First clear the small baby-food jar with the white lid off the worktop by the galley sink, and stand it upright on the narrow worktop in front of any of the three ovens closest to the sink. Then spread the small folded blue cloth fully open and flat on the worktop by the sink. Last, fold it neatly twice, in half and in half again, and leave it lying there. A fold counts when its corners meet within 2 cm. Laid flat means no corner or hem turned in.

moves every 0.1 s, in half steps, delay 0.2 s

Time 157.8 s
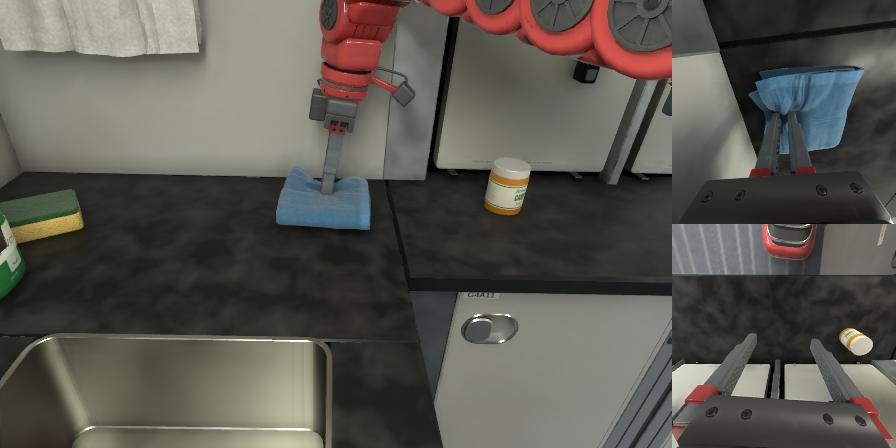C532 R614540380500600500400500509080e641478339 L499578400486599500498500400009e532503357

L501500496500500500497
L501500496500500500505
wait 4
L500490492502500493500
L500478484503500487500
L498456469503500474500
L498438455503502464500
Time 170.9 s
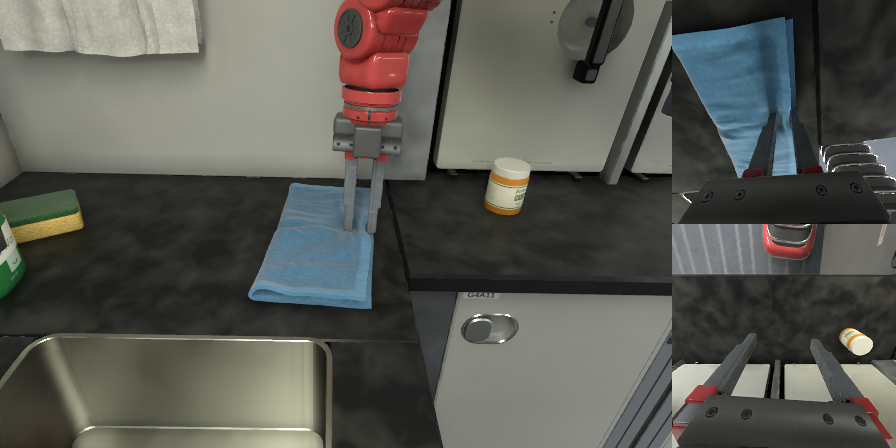C532 R614540380500600500400500509080e641478339 L511580375497599488600502491017e543495346

L501498498500500500496
L501498498502500499497
L501498498502500499497
hold
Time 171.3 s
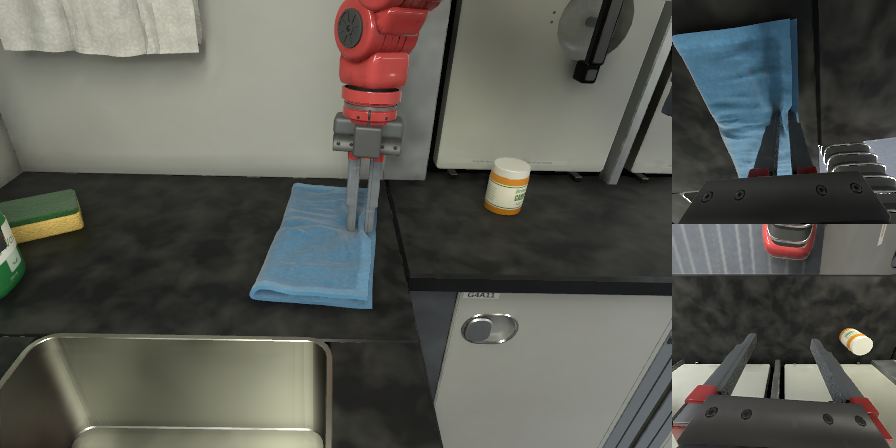C532 R614540380500600500400500509080e641478339 L510580375497599488600502491010e543495346

L503500497500500500497
hold
hold
L501500496
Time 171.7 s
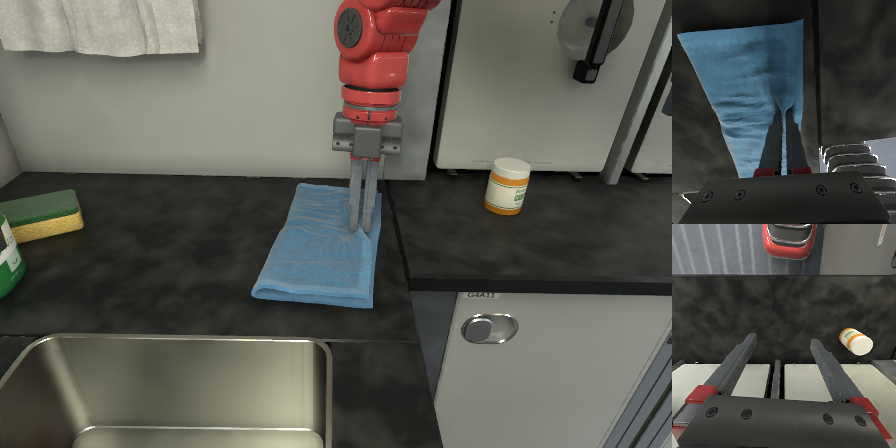C532 R614540380500600500400500509080e641478339 L511580375497599489600502491005e543495346

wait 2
L495488497502500499500e480472503
L487476499504500499500e471456500
L468450503508500498500e463446493
L445426505512502497500e456454491
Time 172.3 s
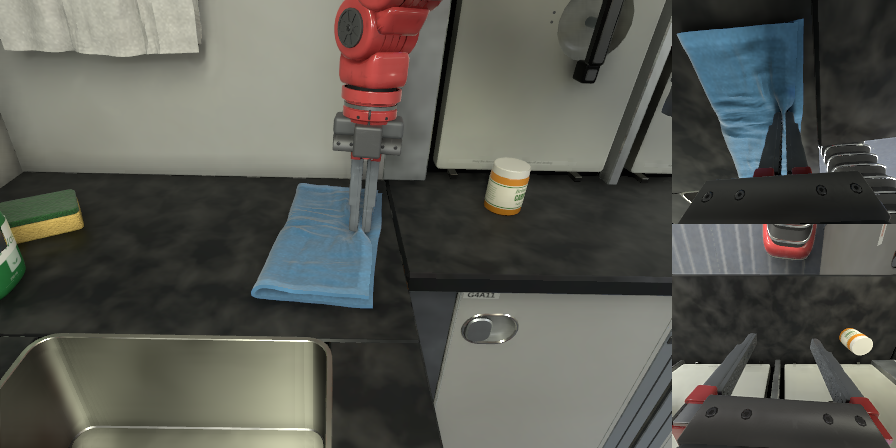C532 R614540380500600500400500509080e641479340 L510579374497599489600502491005e541493345

L420416503514500496500e450476491
L400418504514500498500e435502499
Re497502505 L386432506512500499500e420516503
L377450511511502501500
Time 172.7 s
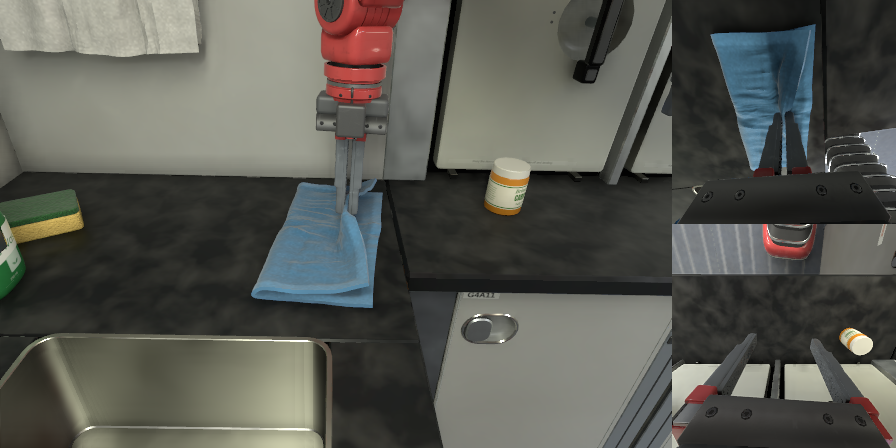C532 R614540380500600500400500509080e641478339 L502570375499600494600501491005e535487344

L370472510509502504500e393512504
L366488510510502506500e384516499
L369508507510502508500e395522493
L377526504513502509500
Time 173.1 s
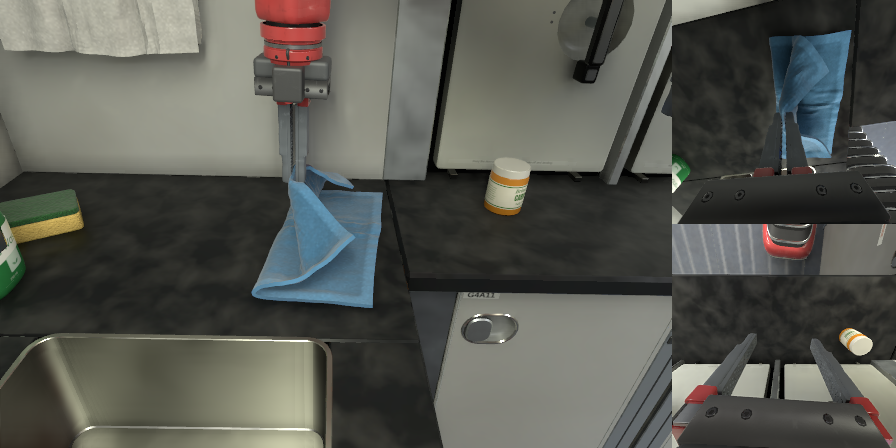C532 R613540380500600500400500509080e641478339 L482562378498600499600502491005e520489344

L393542504513502509500
L412556503513500509500
L433558504511500509500
L451554503508500508500
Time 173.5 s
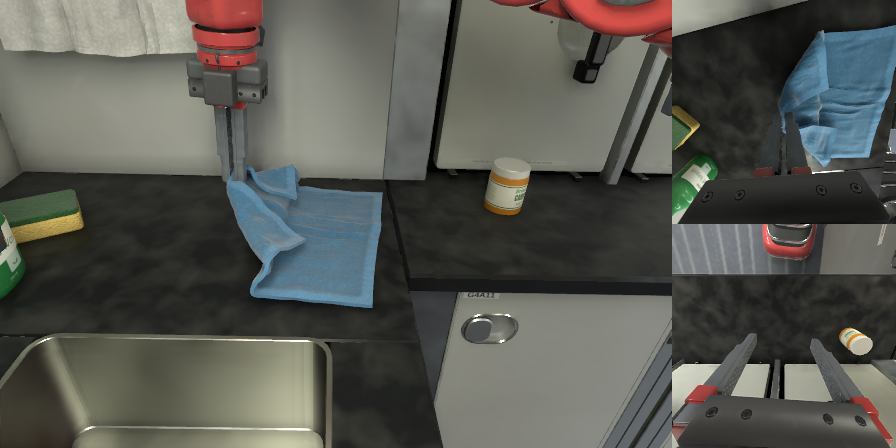C532 R613540380500600500400500509080e641479339 L466566379495600504599506490005e506492343

L469538502
L487522499505500505500
hold
L501500498
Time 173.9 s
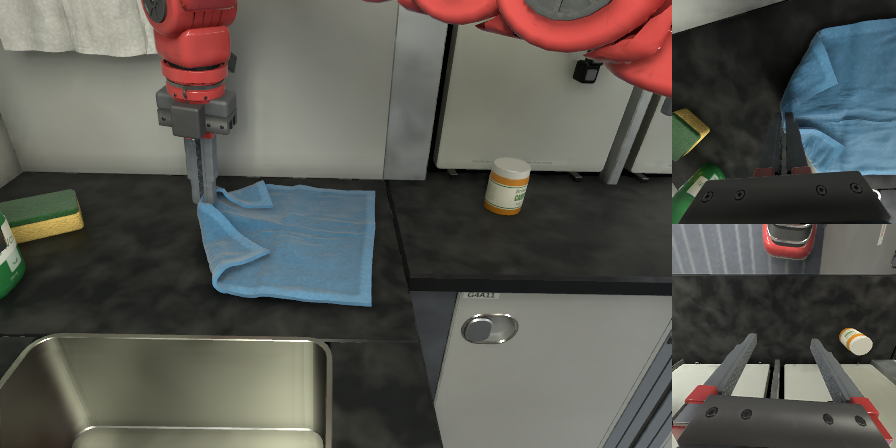C532 R613540380500600500400500509080e641479340 L458574379491599507599509490005e501497341

hold
hold
hold
L501496498500500500528
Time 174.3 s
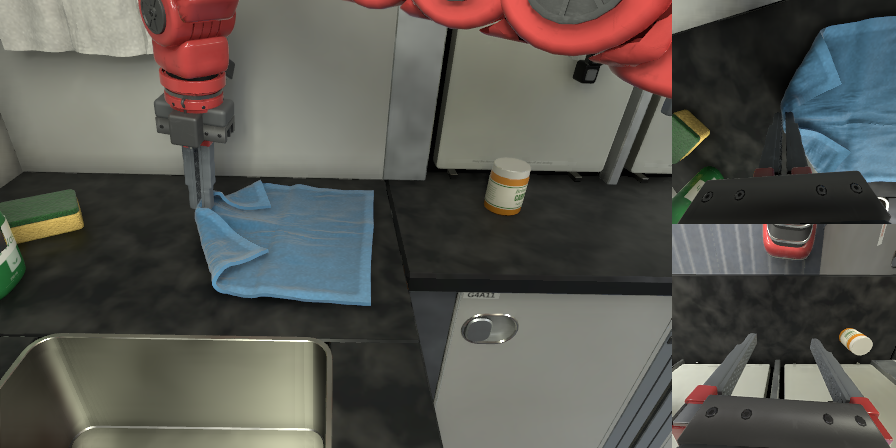C532 R613540380500600500400500509080e641479340 L458575380490599509599511491005e502497341

hold
L503496497
hold
L503496497
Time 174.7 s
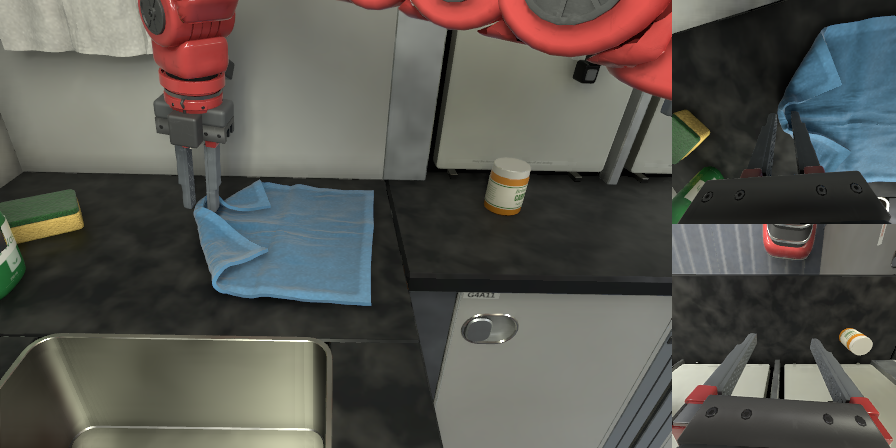C532 R613540380500600500400500509080e641479340 L458575380490599509599511491033e501497341

L493488498502500501500
L481476499507502504500
L479444498
L486412495505500505500
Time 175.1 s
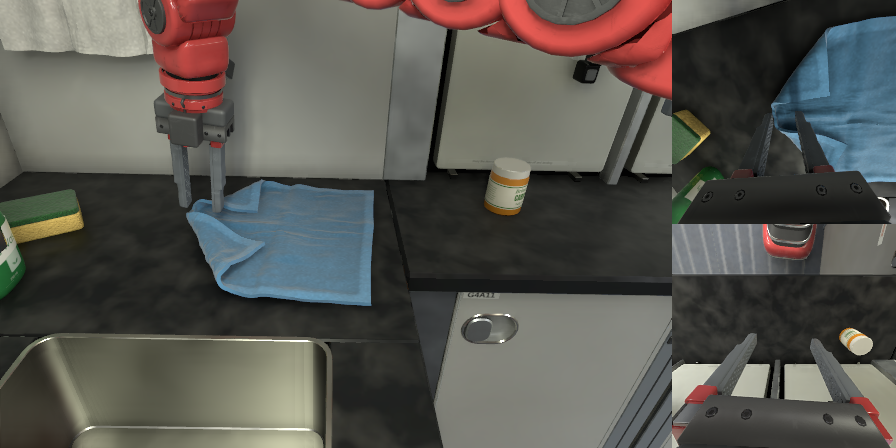C532 R613540380500600500400500509080e641479340 L457574380490599510599511491033e501497341

L525400491496500501500
L569408485489498497500
L611430480483498492500
Re501498502 L636452475480498489500e596476526
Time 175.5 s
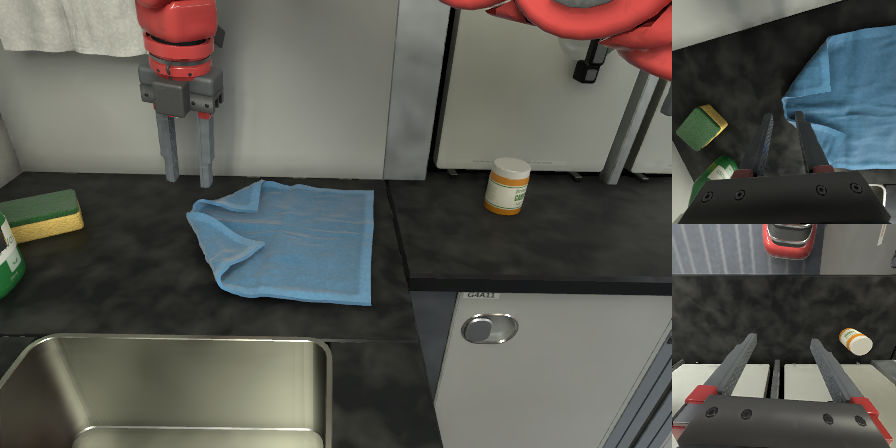C532 R613540380500600500400500509080e641479340 L457562379489599511599512490033e504491340

L648466472478498487500e604478526
Re501494502 L654474471478498487500e608482523
L654474471478498489500
Re501498502 L656476470478498489500e614484515
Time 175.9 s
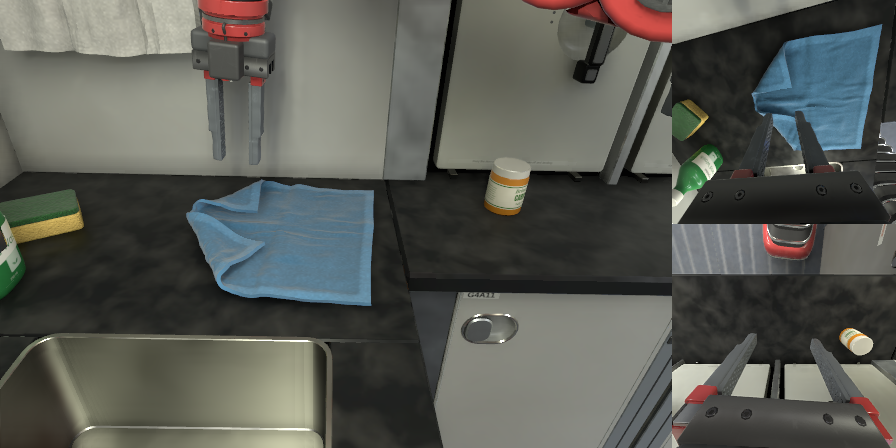C532 R614540380500600500400500509080e641478340 L477556376494600502599506490033e519488343

L652476471479500491500
L650478472479500491500
L628480476481500493500
L601484481
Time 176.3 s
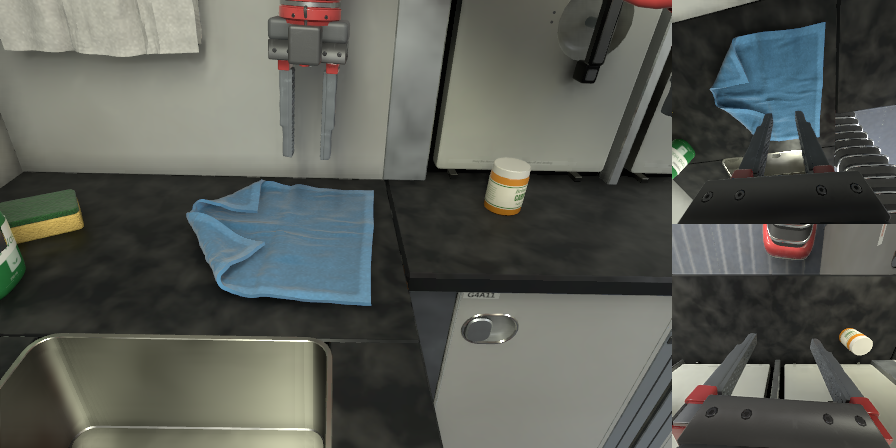C532 R614540380500600500400500509080e641478339 L501552372498600491600501490033e536487344

L564488485491500496500
hold
hold
hold
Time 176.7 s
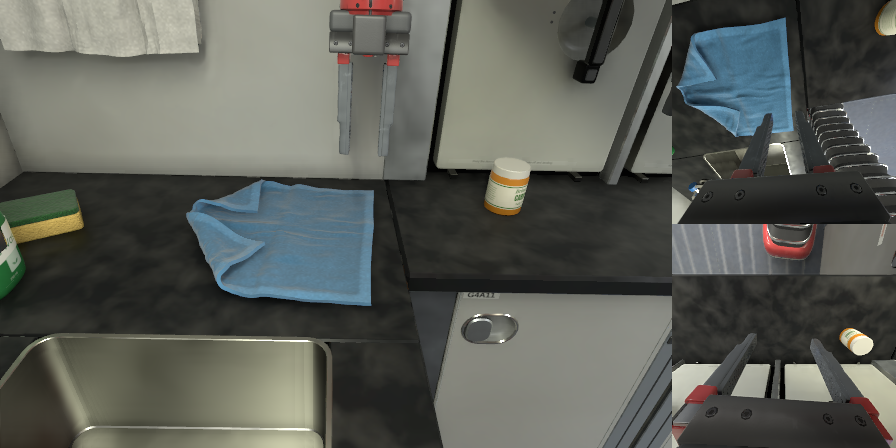C532 R614540380500600500400500509080e641478339 L511550370500599486600499490033e545485344

hold
hold
L490504503502504499496
L474514509504508501500
Re501498504 L444530522511518501500e455514508
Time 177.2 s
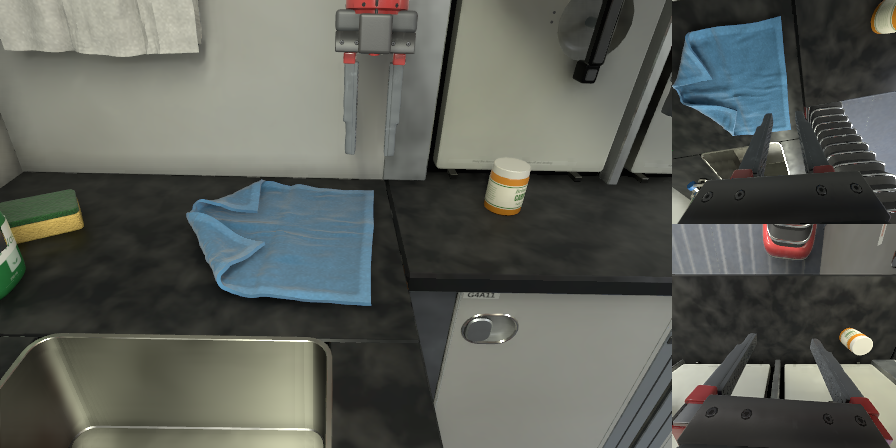C532 R614540380500600500400500509080e641478339 L511551370500599486599498490033e545485344

Re501498504 L418544533515526500500e432518508
Re499500504 L396554543517534502500e411520510
L382560547521538501500e394532508
L379564550522540498500e383528505
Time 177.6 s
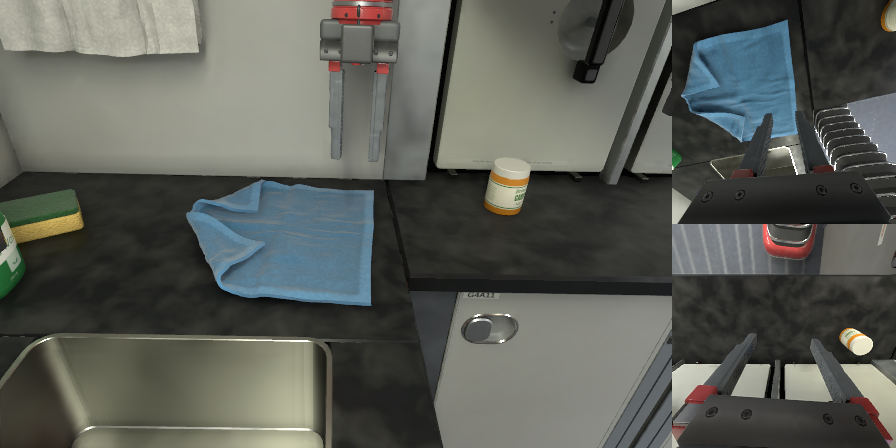C532 R614540380500600500400500509080e641478339 L502556374499600490598499479029e537487345

L377564550524540498500e370536502
Re497504505 L385564548525538493500e364536496
L394562543527536493500e363534485
L421566528525528491500
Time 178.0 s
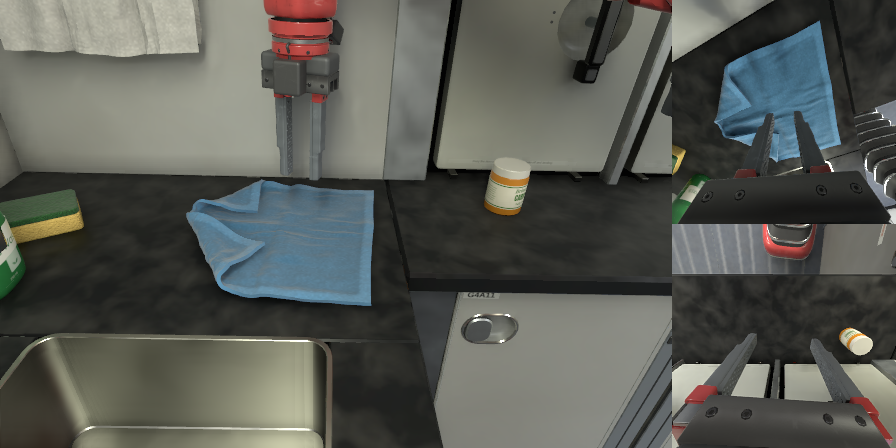C532 R613540380500600500400500509080e641477339 L486564381499600499593500462029e519491347

L441560520521520494500
L470552510515512496500
L485544504
L497530503
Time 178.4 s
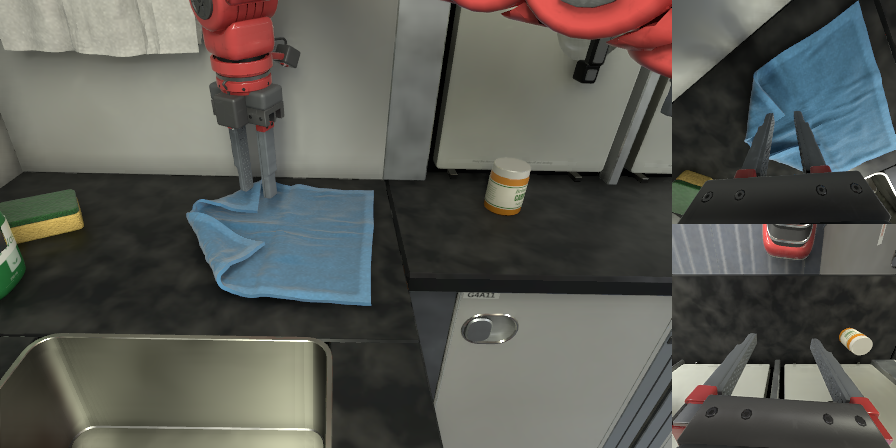C532 R613540380500600500400500509080e641479339 L474575386504600509586501450029e504496344

hold
L501504498504500499500
hold
L503498497
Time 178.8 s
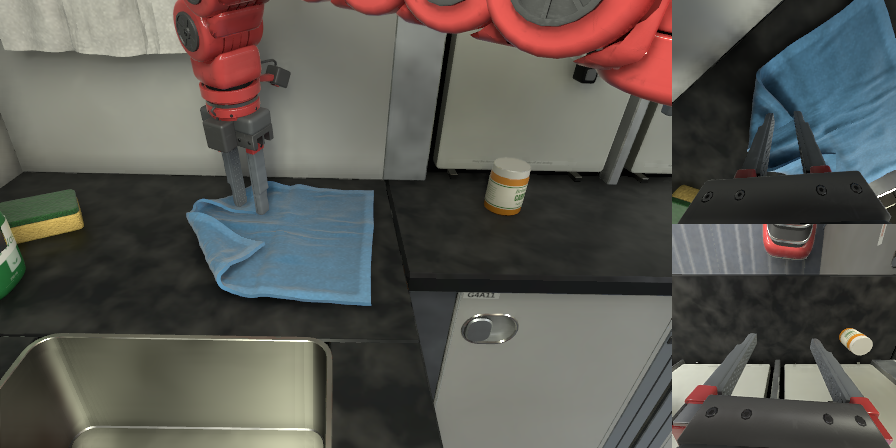C532 R613540380500600500400500509080e641479340 L473580387505599512586502448028e502499343

hold
L501498498500500500496
hold
hold
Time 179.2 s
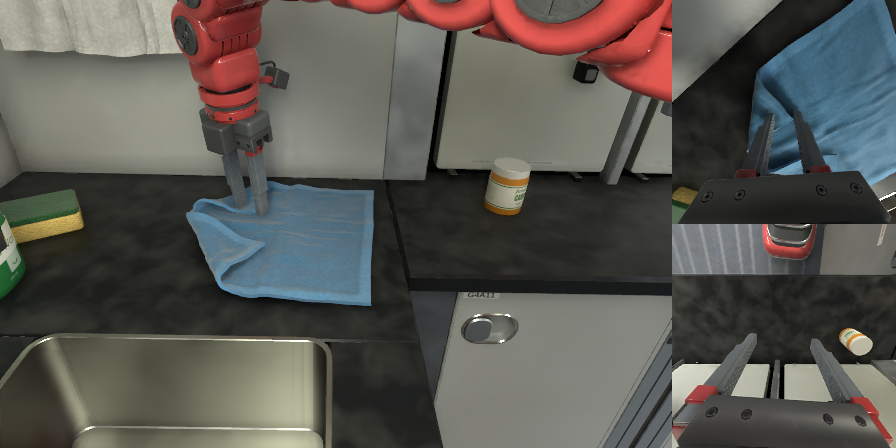C532 R613540380500600500400500509080e641479340 L473580387506599513585502448029e502499343

L503496497500500500496
hold
L503496497500500500496
hold
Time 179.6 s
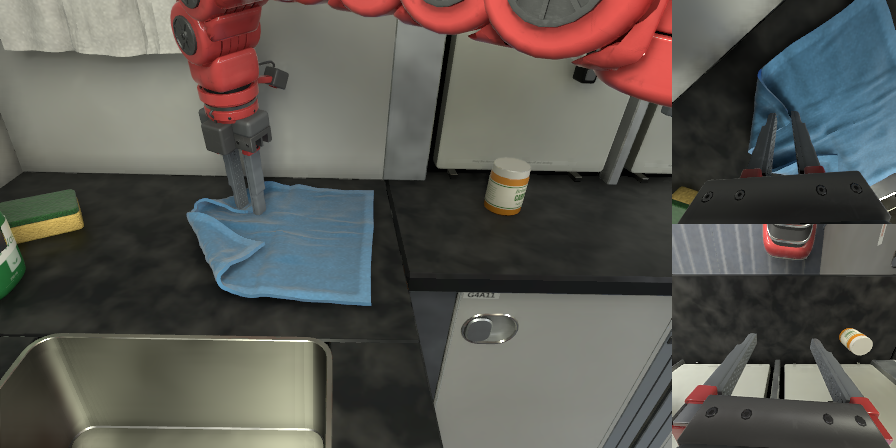C532 R613540380500600500400500509080e641479340 L473580387506599513586502448021e502499343

L503498495500500500496
hold
L503498495500500500497
hold
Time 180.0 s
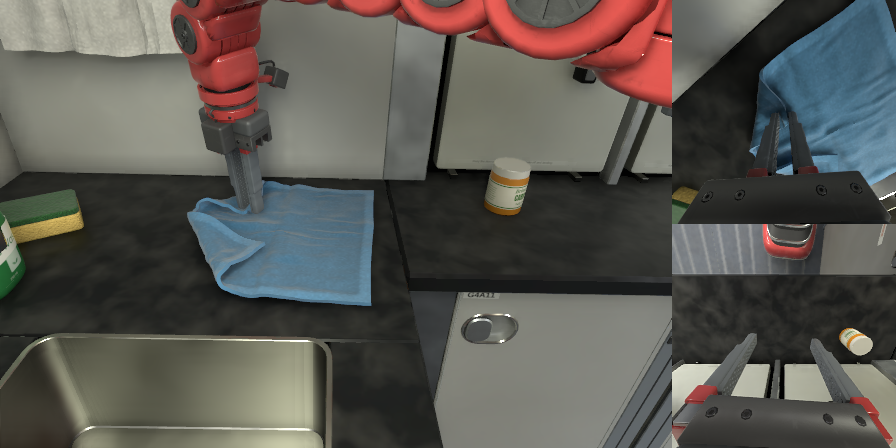C532 R613540380500600500400500509080e641479340 L472580387506599512586501448013e502499343

L503498497500500500497
hold
L503498497500500500497
hold
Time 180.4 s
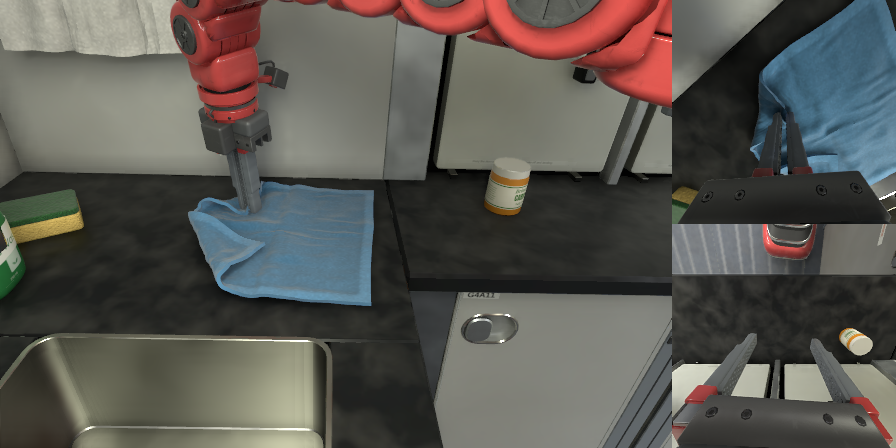C532 R613540380500600500400500509080e641479340 L472580387506599512586501448006e502499343

hold
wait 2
L500488500502500506505
L494478508501500512500
L474462528506500521500
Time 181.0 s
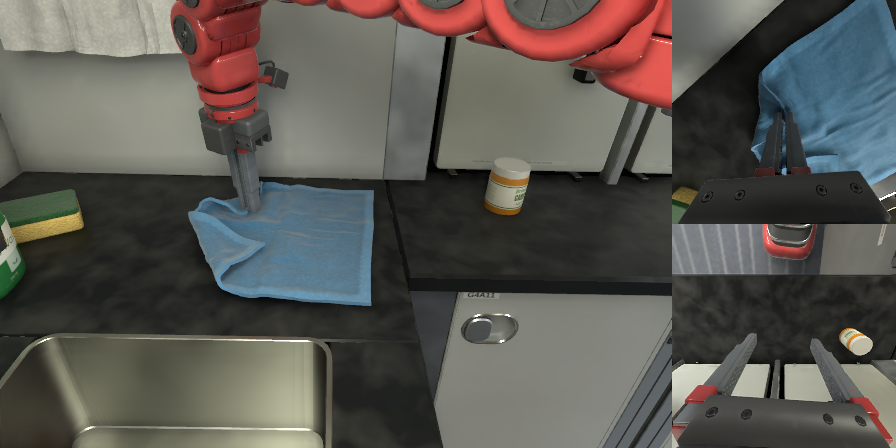C532 R613540380500600500400500509080e641479340 L472580387506599512586502448004e502499343

L452452546510500530500
L436462563520500534500
L428482569525500532500
L438504562528502528500
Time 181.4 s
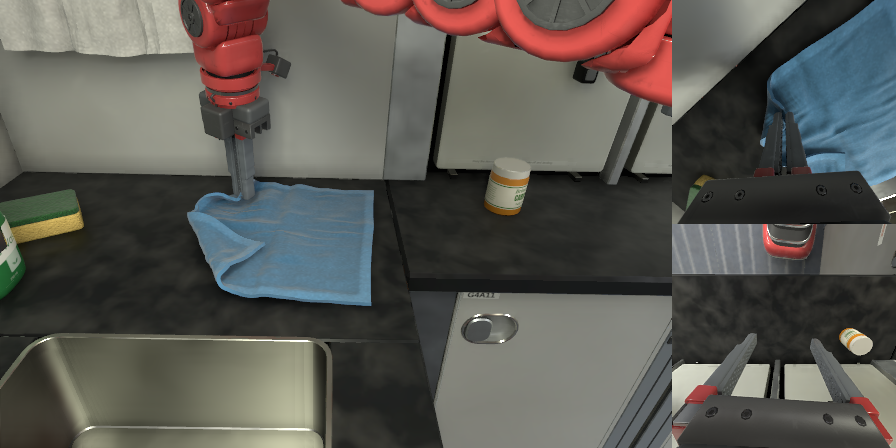C532 R614540380500600500400500509080e641479340 L467574393494599516585514449004e505499345

L452518546524502518500
L472518528518502512500
hold
hold
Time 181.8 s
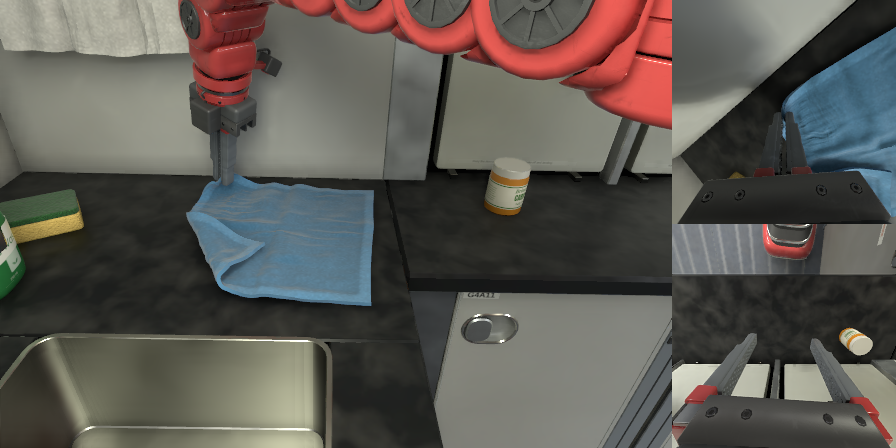C532 R613540380500600500400500509080e641479339 L459576401483595528582529450004e503503345

hold
hold
hold
hold
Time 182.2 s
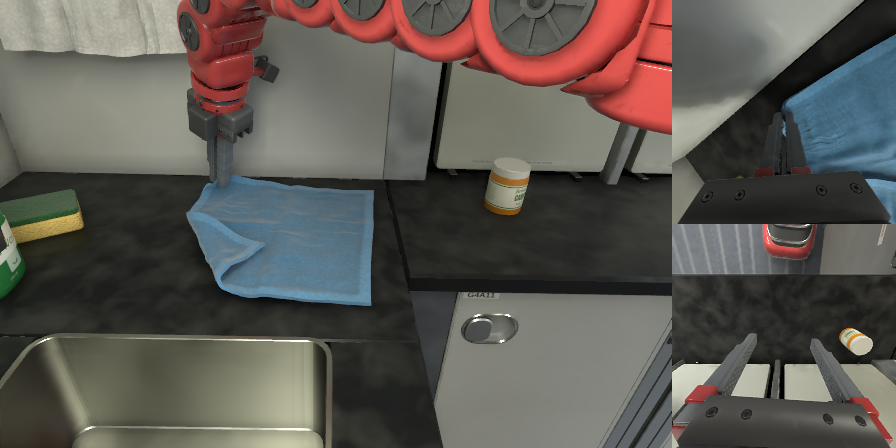C532 R613540380500600500400500509080e641479340 L458577402482594530581531451004e503504344

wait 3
L503494495501500502524
hold
L503496495
hold
hold
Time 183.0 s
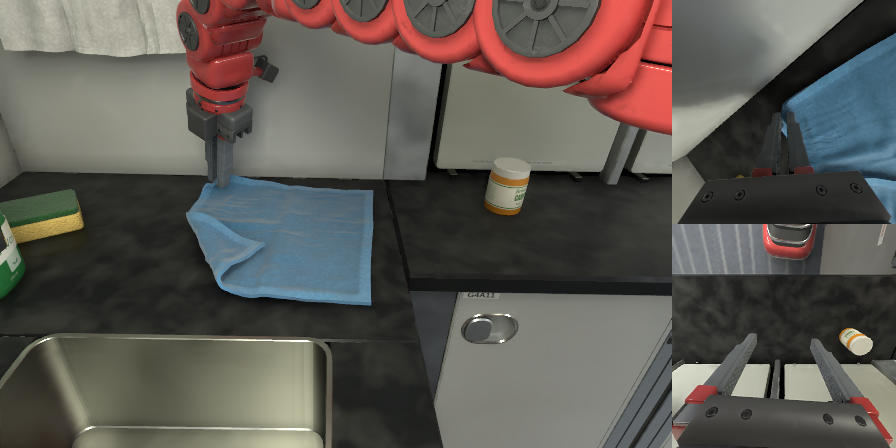C532 R613540380500600500400500509080e641479340 L458577402482594530581531451022e504504344

hold
L498488501504502501500e496508499
L488476509509502504500
L485450512512506505500
L489420507505512505500
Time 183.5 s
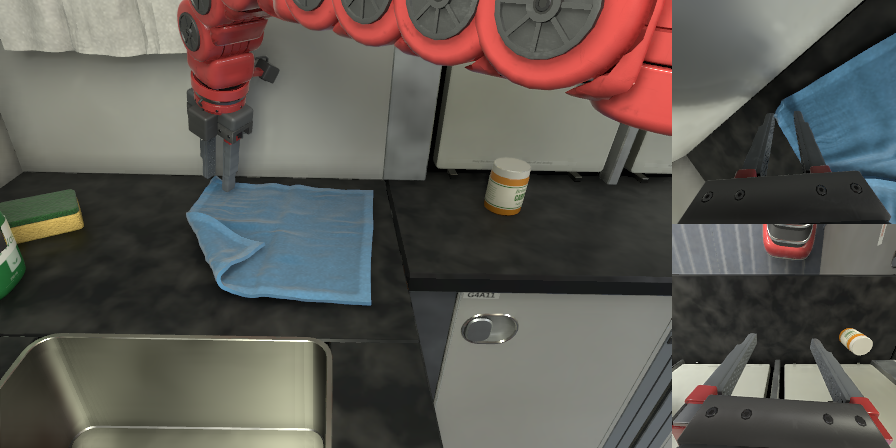C532 R613540380500600500400500509080e641479339 L458576403482593531581532451028e504505344

L500408494497522505500
L509418479488532508500
L516440467481540507500
L520466459477544508500
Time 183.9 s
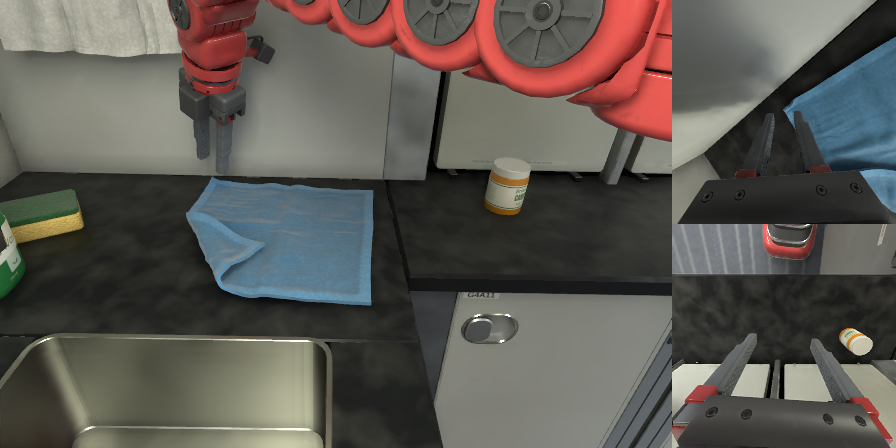C532 R613540380500600500400500509080e641479339 L456566404481592534577536447028e503500343

L521478457477546506500
L522488459477548506500
L524492458478550504500
L524494458478552504500
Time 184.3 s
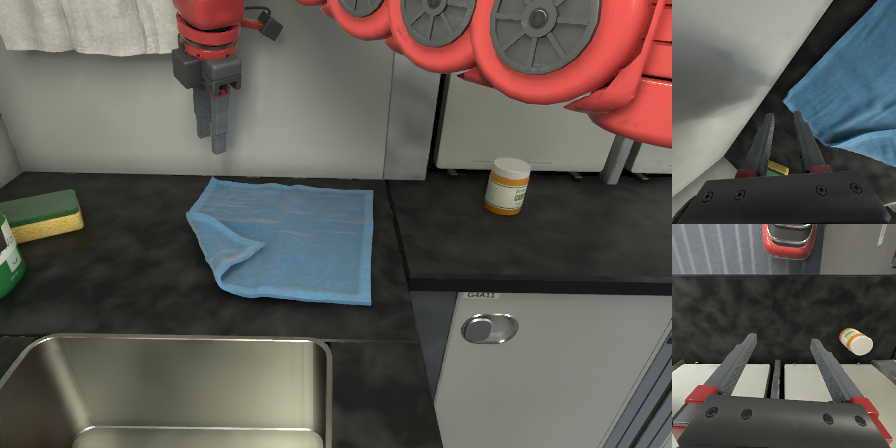C532 R613540380500600500400500509080e641479340 L458560399484595528561532428028e503500342

L524494458480552503500
L522492459482552503500
L522492461482552503500
L522496461484552500500e501490504
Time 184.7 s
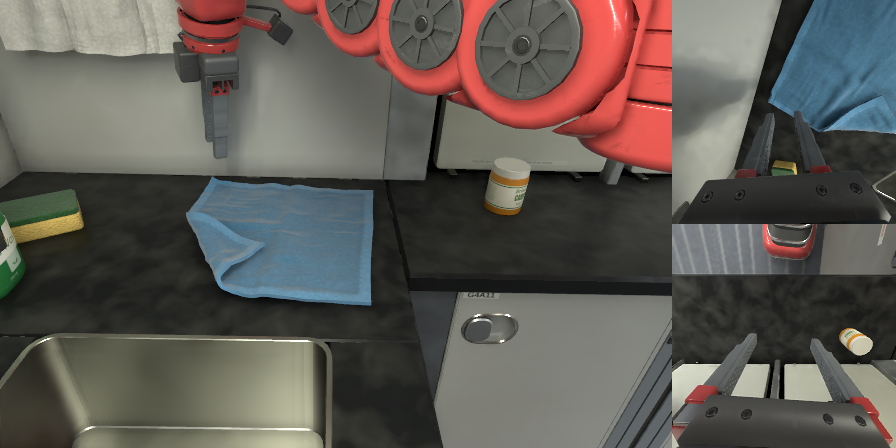C532 R613540380500600500400500509080e641479340 L462560393488597521536524410028e502502341

L522494459484552500500e507484504
L522494459485552500500e512482505
L524492460485552500500e511484503
L522492461488552501500e515488502
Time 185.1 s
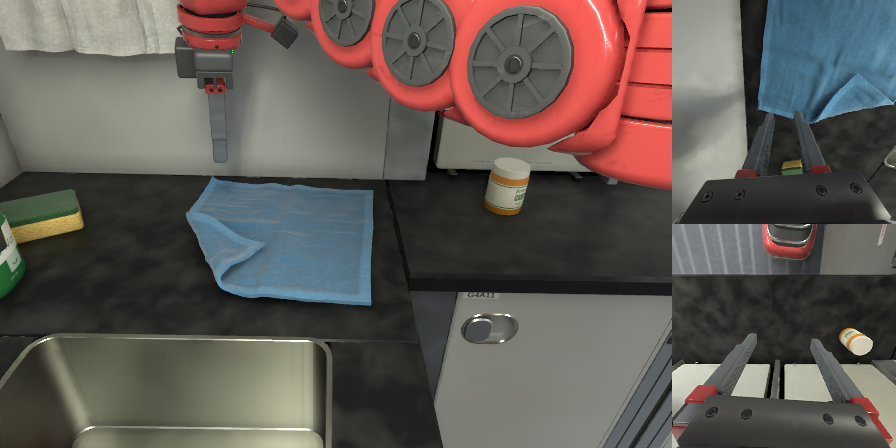C532 R613540380500600500400500509080e641479340 L465559387493598516511517402028e502502340

L521492461488552501500e515488500
L522494461488554501500e516492500
L522494459487554499500e513488503
L522494459489554499500e517484502
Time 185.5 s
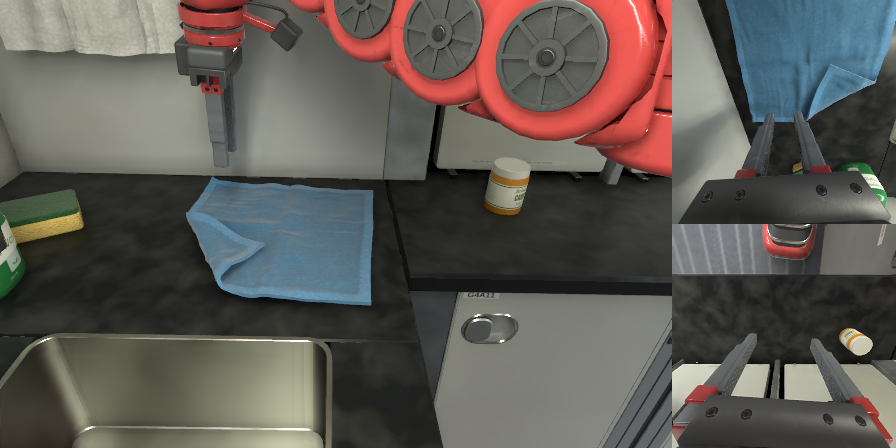C532 R613540380500600500400500509080e641479340 L467559382496599511484511402028e504501339

L522494461489552499500e522480504
L522494459491552498500e523478502
L522492461491552498500e524478504
L522492461491554496500e523476502
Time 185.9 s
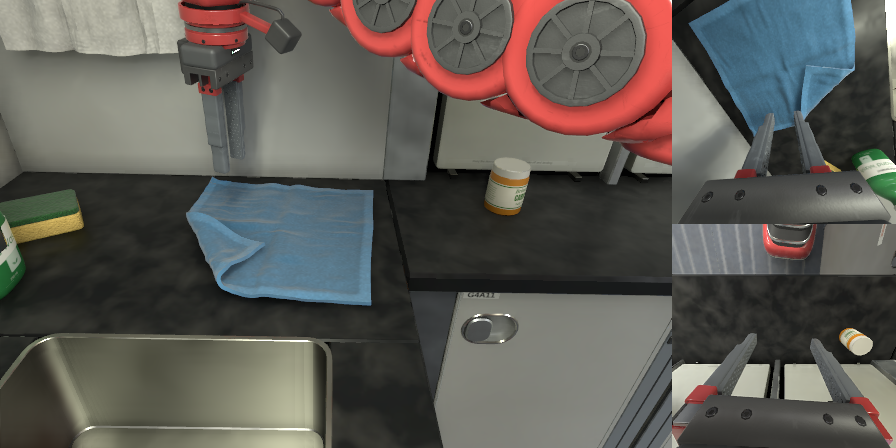C532 R613540380500600500400500509080e641479340 L470558376498600507459506409028e507499338

L522494461491554496500e522474504
Re499492504 L522494459491554496500e523478502
L522492461493554498500e524476498
L522492461495554497500e522482496
